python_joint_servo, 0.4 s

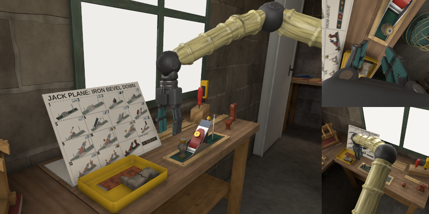R joints 115 24 47 78 -53 -66 -33, 877 -139 136, -6 6 -100, -94 34 8, 48. Torso joints 680. Base. Camera 773 658 426, 16 -95 -26, -98 -18 3
arm.servo_j([2.000, 0.414, 0.813, 1.362, -0.924, -1.155, -0.582])
arm.gripper.move(0.048)
torso.move(0.680)
base.move(0.000, 0.000, 0.000)

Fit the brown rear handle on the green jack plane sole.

arm.servo_j([2.113, 0.601, 0.739, 1.542, -0.983, -1.153, -0.591])
